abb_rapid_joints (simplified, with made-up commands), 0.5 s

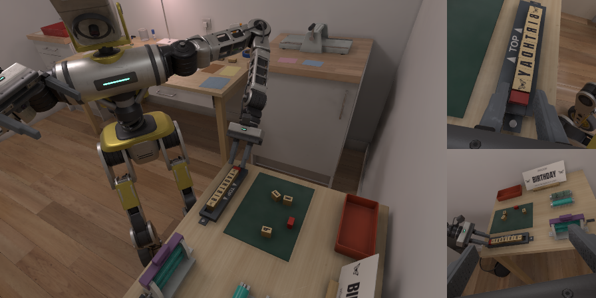R joints 63 60 -13 142 -82 76 36, 330 -123 362, 53 71 -46, 74 -66 -15, 110. L joints 67 101 -98 132 -77 24 -42, 326 274 47, 44 -55 -71, -78 -62 0, 31. Torso joints 379. Base. Camera 885 39 605, -73 25 -64, 39 92 -8
T_ROB_R: MoveAbsJ [63.0,60.3,-13.5,141.9,-82.4,75.6,36.1], v10, fine, tool0;
T_ROB_R: g_MoveTo 110.0;
T_ROB_L: MoveAbsJ [67.0,101.4,-98.3,131.7,-76.6,24.0,-41.9], v10, fine, tool0;
T_ROB_L: g_MoveTo 30.7;
Set_torso [378.7];
Set_base [0.0,0.0,0.0];

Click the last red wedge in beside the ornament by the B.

T_ROB_L: MoveAbsJ [67.9,96.2,-92.7,134.0,-119.0,27.0,17.5], v150, fine, tool0;
Set_base [-0.2,0.0,0.0];
